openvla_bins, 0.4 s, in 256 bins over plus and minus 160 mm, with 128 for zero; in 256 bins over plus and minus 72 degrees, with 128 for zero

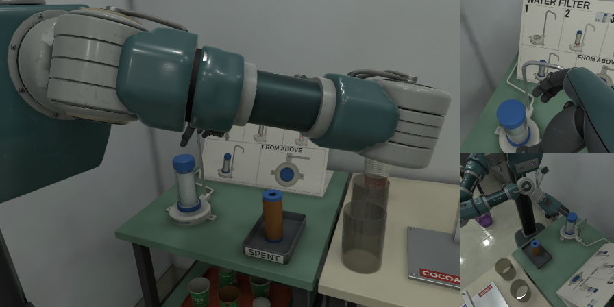R -86 -42 805, -48 70 53, 44 -33 84, 69, tips 14 5 124, 24 89 126, 6 89 126, -10 41 65, -21 39 59. Camera 499, -7 -93 -37

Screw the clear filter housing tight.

133 125 117 136 127 139 181 129 129 128 128 128 128 128 128 128 128 128 129 128 128 129
